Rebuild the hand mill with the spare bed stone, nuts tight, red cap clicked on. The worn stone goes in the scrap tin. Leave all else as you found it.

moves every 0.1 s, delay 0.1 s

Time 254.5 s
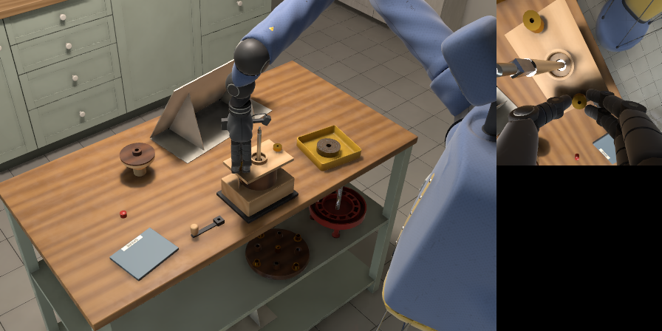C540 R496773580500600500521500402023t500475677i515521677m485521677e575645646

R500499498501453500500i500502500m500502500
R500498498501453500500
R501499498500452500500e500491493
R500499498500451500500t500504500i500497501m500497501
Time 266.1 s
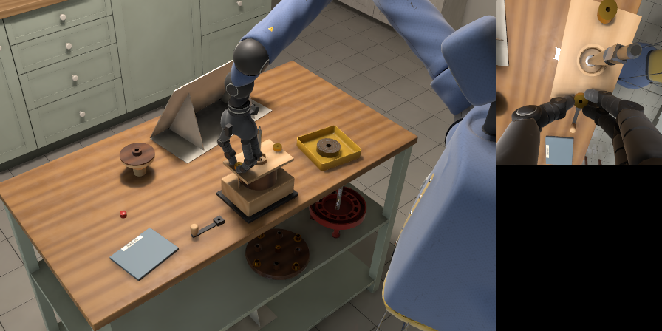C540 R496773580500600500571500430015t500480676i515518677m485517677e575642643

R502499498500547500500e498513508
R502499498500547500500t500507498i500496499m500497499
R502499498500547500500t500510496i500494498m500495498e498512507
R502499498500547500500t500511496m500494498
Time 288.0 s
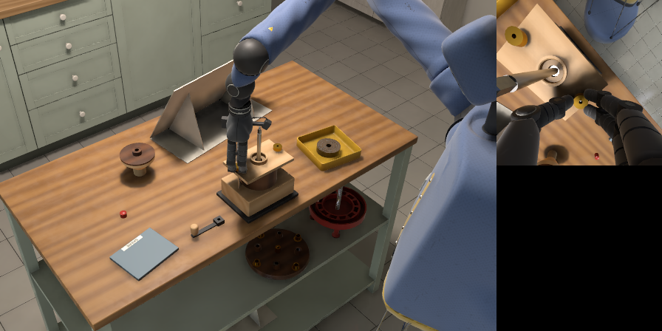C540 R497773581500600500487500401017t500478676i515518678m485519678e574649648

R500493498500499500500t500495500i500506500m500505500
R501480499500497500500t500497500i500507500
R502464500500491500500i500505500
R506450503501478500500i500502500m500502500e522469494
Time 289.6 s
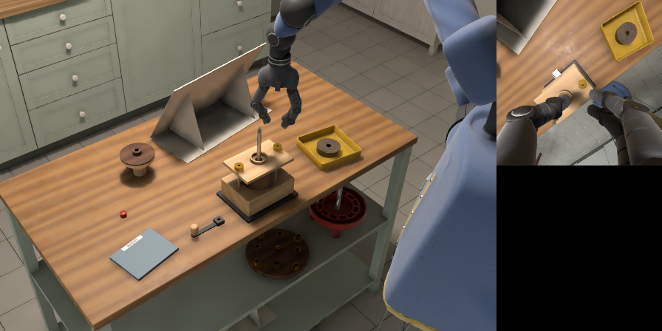C540 R523752602500600500600500500030t500473676i515526678m485526679e612631656

R503531499500484500500e491516508
R502514498500493500500e496509505
hold
hold
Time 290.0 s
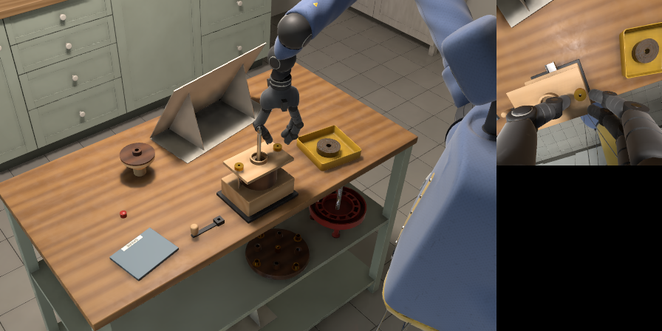C540 R524766603501600500596499527030t500473676i515526678m485526679e608637659

hold
hold
hold
R499499499
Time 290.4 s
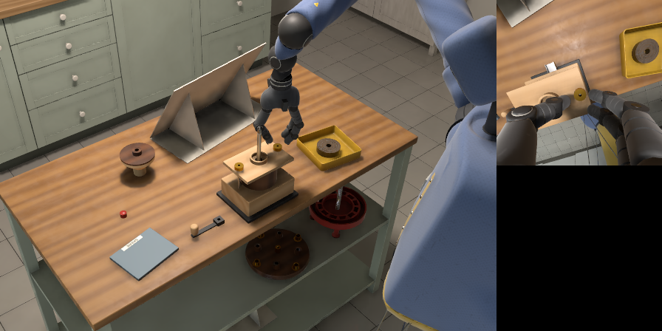C540 R525766603500600500596500527030t500473676i515526678m485526679e608637659

hold
hold
R500507499e497516510
R499516500t500504500i500496500m500495499e494528516
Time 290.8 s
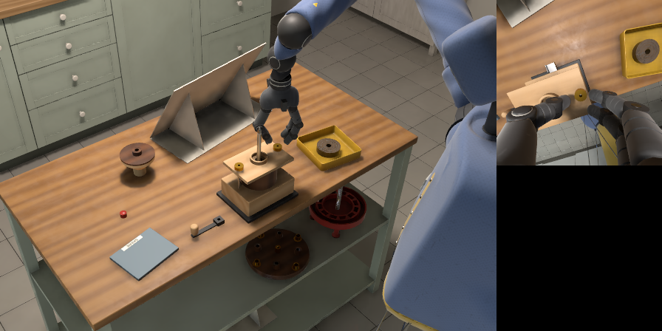C540 R524766603500600500596500527030t500473676i515526678m485526679e608637659

R500518501i500495500m500494499e493525513
R500513499t500504500i500495500m500494500
R501506497t500501500i500499500m500499500
R501501497t500507497i500495498m500495498
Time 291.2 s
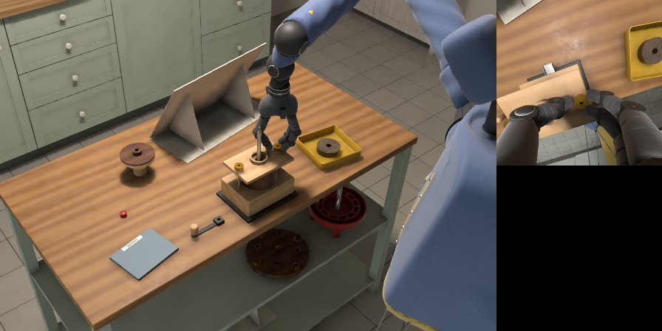C540 R524773603501600500596500527021t500478676i515521678m485521678e605645663

Rt500514495i500489496m500489496
Rt500516494i500487496m500487496
Rt500517493i500486495m500485495
Rm500486495
Rt500517493i500486495m500485495
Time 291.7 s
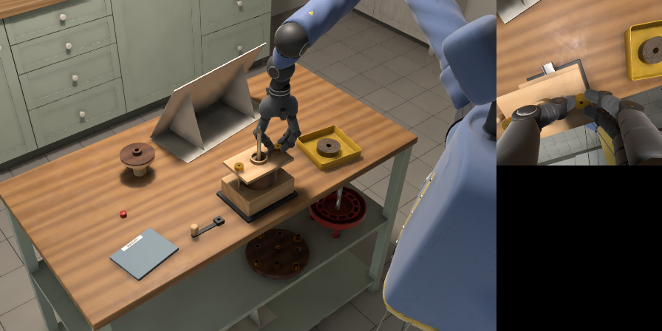C540 R524774603500600500596500527013t500482675i515518677m485518677e605646663

hold
Ri500487495
hold
R500499499500503501500
R501499499500519501500
R501499499500537500500e501507504
R501499499500546500500
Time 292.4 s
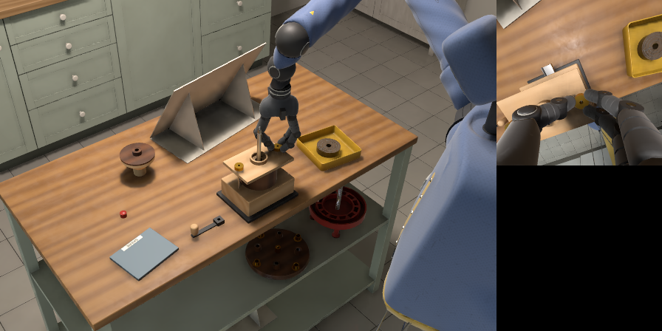C540 R524774603500600500599501515013t500482675i515517677m485517677e605647664

R501499499500548500500e501508504
R501499499500548500500
R502499499500548500500e500508504
R502499498500547500500
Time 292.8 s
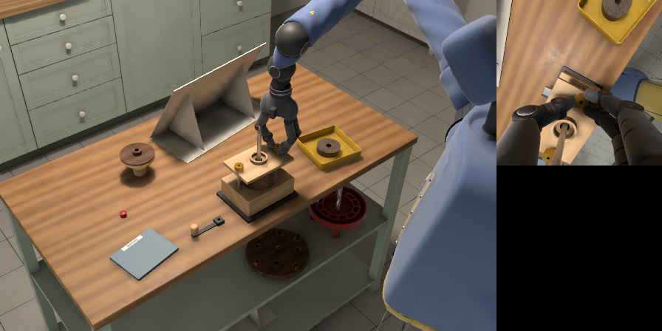C540 R524774603500600500585500448013t500482675i515517677m485517677e605649665

R501499498500547500500e500508504
R501500498500542500500
R501499498500524500500
R500499498500508500500
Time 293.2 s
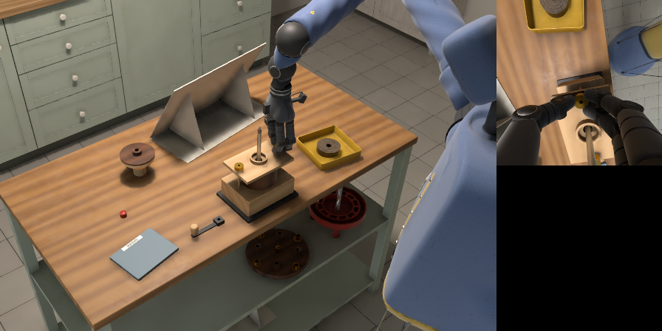C540 R524774604500600500534501406013t500482675i515517677m485517677e606651666

hold
hold
R501500497500520500500e502503503
R501500498499538500500
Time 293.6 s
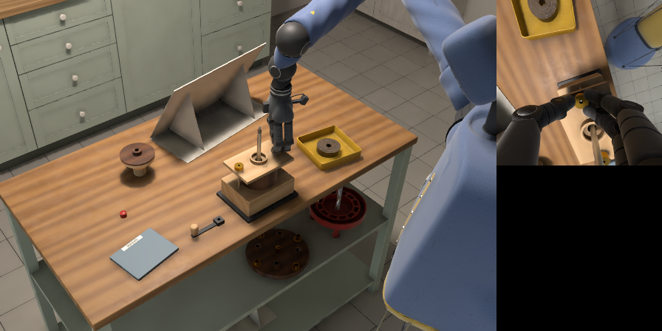C540 R524774604500600500527501404013t500482675i515517677m485517678e606652667

R501499498499531500500
R501500498500513500500
R500500497
R500499497500501500500
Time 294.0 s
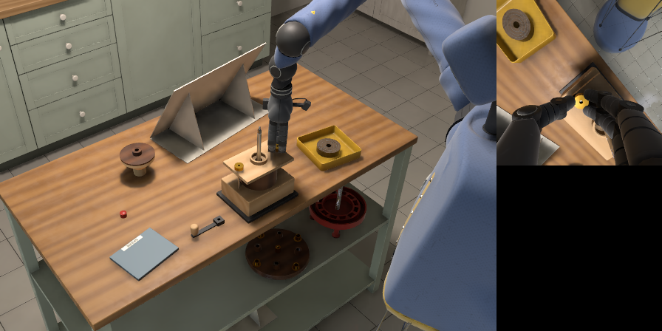C540 R525774604500600500489500401013t500482675i515517677m485518678e606653667

Rt500518492i500489496m500485494
Rt500516494i500491497m500487495
Rt500507498i500496499m500495498
Rt500499500i500501500m500501500
R500498498t500498500i500502500m500502500
Rt500497500i500503500m500503500
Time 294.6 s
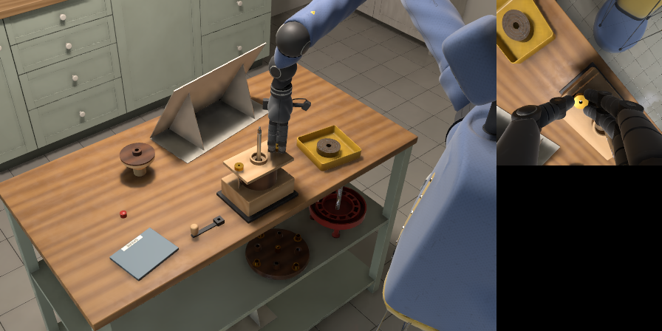C540 R525774604500600500489500401016t500480676i515517677m485519678e606653667

R500497498i500503500
R500496498
R500485499t500490500i500511500m500511500e506492498
R500470499t500481500i500519500m500519500e511484496
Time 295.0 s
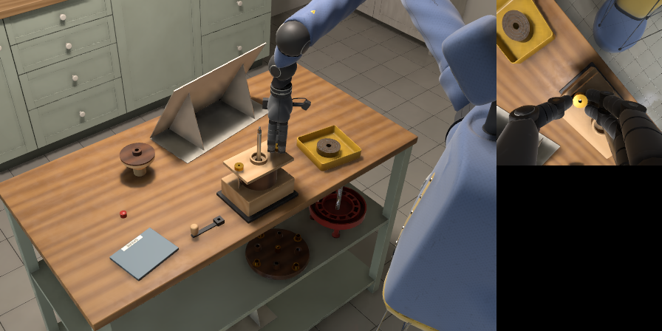C540 R525772603500600500488500401022t500477676i515521677m485521678e606653667

R499453501t500474500i500526500m500526500e516478494
R496442504t500473500i500528501m500527500e518475492
R491438509t500473500i500528500m500528500e516474490
R487438515t500477500i500524500m500524500e512475488
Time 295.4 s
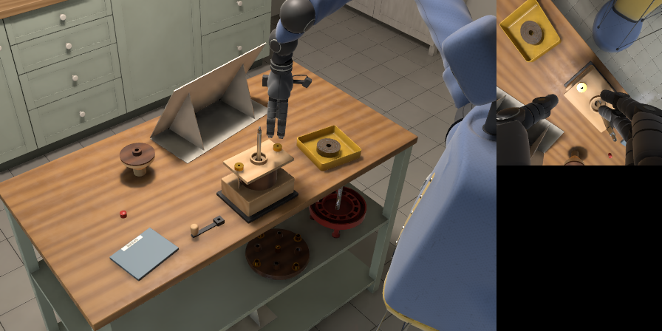C540 R523752605499600500488500401081t500447676i515551678m485551678e612643664

R480441520e506477487
R475445524e500477484
R468451527e495464471
R462457529e490454459
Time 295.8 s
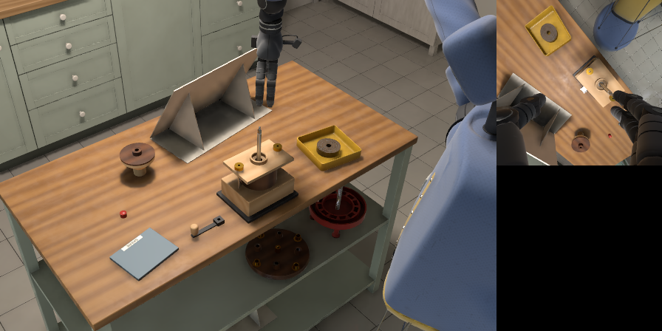C540 R514727615500600499488499401118t500429676i515570678m485570678e616632658

R456464529e479455452
R450472528e467472459
R444483526e455491469
R440495523e446504474
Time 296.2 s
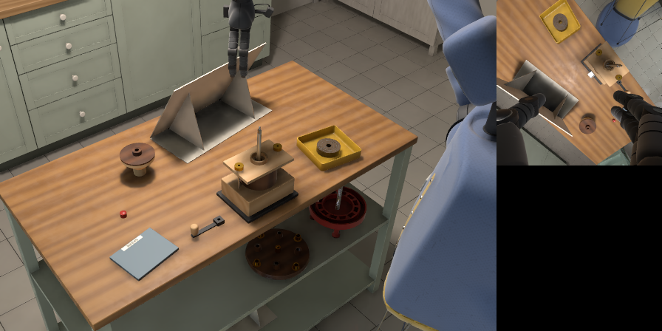C540 R494713628500600499488499401119t500428676i515570678m485570678e607615640

R438505517
R438511510502500501500
R440518502
R441525496
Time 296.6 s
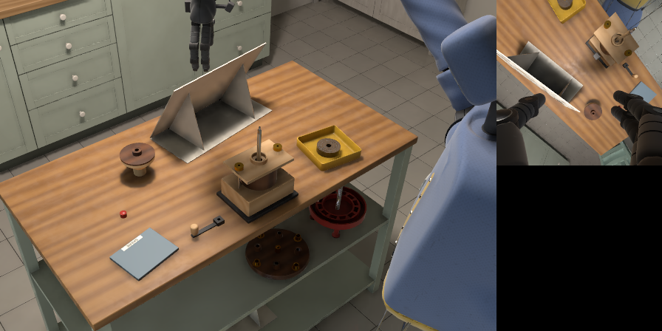C540 R467716635501600499488499401119t500428676i515570678m485570678e583619628

R444532491e442533475
R447536487e445539477
R451540484e448543480
R454544482
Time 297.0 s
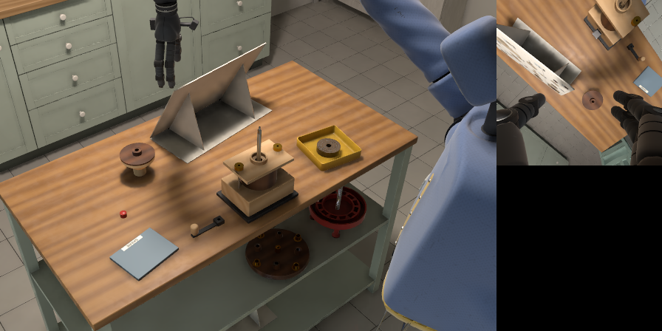C540 R443730631501600499488499401119t500428676i515570678m485570678e558632617

R459547480
R463550478
R467553478
R472557479
